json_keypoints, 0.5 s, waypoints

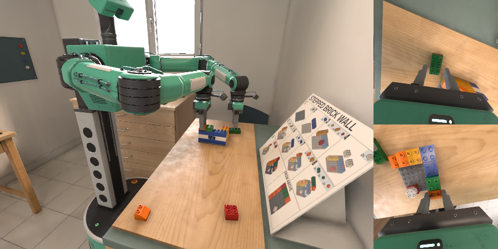R 532 -43 95, 0 0 -100, -4 -100 0, 31. L 672 106 61, 0 -1 -100, 17 -99 1, 44. Base. Camera 690 -795 406, -28 89 -37, 96 30 -1
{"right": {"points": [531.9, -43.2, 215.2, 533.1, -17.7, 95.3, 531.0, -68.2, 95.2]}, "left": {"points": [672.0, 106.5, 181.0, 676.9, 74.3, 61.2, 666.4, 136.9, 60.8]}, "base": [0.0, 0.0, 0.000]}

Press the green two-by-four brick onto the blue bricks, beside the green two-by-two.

{"right": {"points": [531.8, -42.9, 202.5, 532.8, -22.3, 82.6, 531.1, -63.2, 82.5]}, "left": {"points": [672.8, 106.2, 152.2, 677.9, 74.0, 32.4, 666.9, 136.5, 31.9]}, "base": [-0.1, -0.1, 0.000]}
